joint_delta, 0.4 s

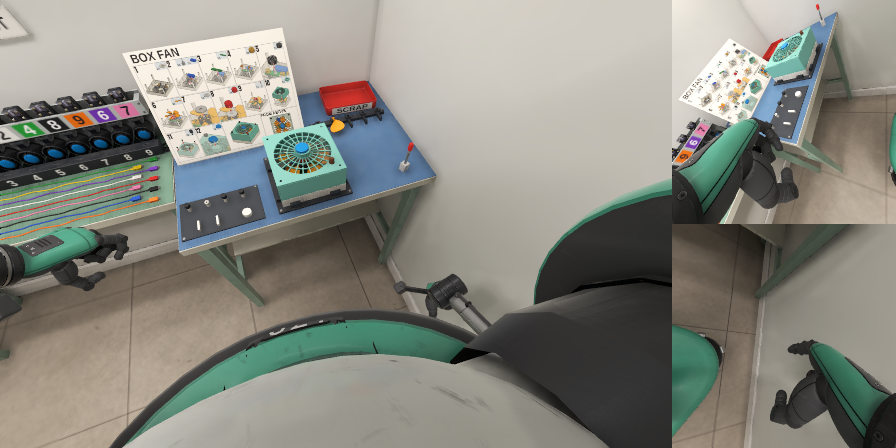R joints -31 18 -3 93 -4 -60 40, 150 -330 644, -50 2 -87, 75 -50 -44, 87, tips 18 28 107, 22 119 118, 4 140 113, -9 40 66, -21 39 60. L joints -27 52 20 116 76 -61 -37, 359 351 943, 1 0 -100, -76 65 -1, 16, tips 17 -25 106, 17 -69 108, 7 -44 74, -10 -40 66, -21 -39 59. Torso joints 380. Base. Head -15 59. Camera 73 -18 1421, 49 -13 -86, -26 -97 0

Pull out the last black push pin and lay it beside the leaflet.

R537553441539526480382499t499501500i501502499m501496503r500500500l500500500 L501512514555488476563499t500500500i500500500m500500499r500500500l500500500 B500500500
